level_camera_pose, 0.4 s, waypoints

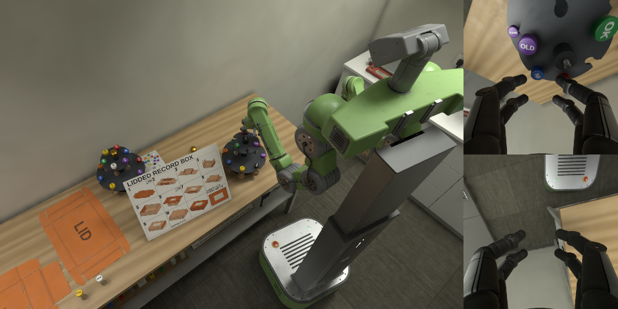R 594 1176 1138, 0 100 0, -90 0 -44, 46, tips 18 -31 146, 18 31 147, -18 31 147, -18 -31 147. L 147 1099 1006, 4 91 41, -99 0 11, 44, tips 19 30 146, 18 -30 147, -18 -29 146, -18 29 146. Base. Camera 1324, 3 79 61, 100 -4 0
R648794534500600500410500456046t500500500i500500500m500500500r500500500 L537775501504591541401500511044t500500500i500500500m500500500r500500500 B500500500

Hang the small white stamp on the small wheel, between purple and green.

R648794535500600500410500456046 L509750487492591540402500481046t500501500i500499500m500497500r500502500
